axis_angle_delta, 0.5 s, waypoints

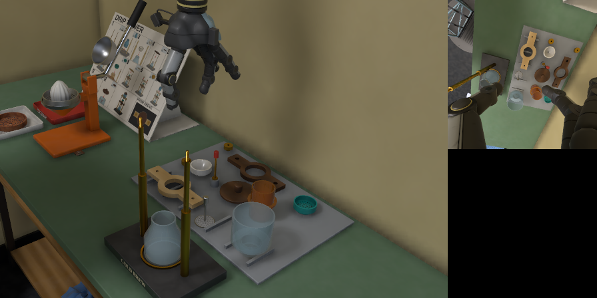R 634 177 314, -1 0 -100, 78 63 -1, 79, tips 0 -52 176, 30 125 157, 0 50 178, -30 125 156. Base. Camera 448 -808 771, 23 83 -51, 97 -23 6

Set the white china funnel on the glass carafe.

position: 4.8 10.6 -5.6; rotation: 0.02 -0.01 1.00 25.8; gripper: 8.0; index: 0.0 0.0 0.0; middle: 0.0 0.0 0.0; ring: 0.0 0.0 0.0
base: 0.0 0.0 0.0
